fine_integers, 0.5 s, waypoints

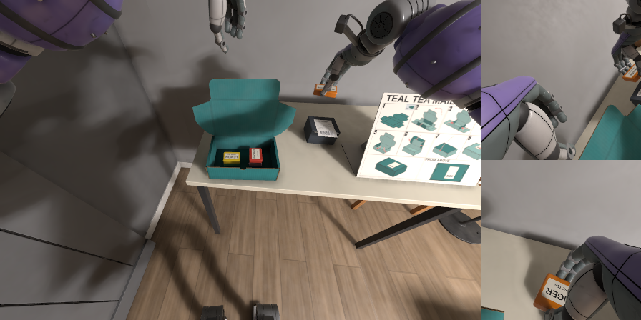R 668 -266 280, 9 21 -97, 93 -36 1, 45, tips 15 16 124, 21 76 125, 4 76 125, -13 76 121. L 595 21 422, 38 -11 -92, -74 56 -37, 32, tips 15 -23 124, 21 -70 125, 4 -71 125, -13 -71 122. Base. Head 0 50. Camera 163 0 518, 65 0 -76, 0 -100 0
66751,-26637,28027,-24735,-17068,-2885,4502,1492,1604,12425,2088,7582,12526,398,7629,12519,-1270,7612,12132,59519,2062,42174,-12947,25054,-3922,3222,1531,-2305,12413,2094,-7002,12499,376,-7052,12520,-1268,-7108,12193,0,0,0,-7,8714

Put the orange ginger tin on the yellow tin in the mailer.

67090,-26659,27797,-24721,-17051,-2820,3043,1471,3326,12127,2059,6519,12340,466,7123,12412,-1255,7344,12083,59884,2016,41978,-12959,25082,-3912,3255,1539,-2273,12418,2087,-7010,12553,377,-7067,12526,-1270,-7102,12196,-1880,781,-306,-3,8717
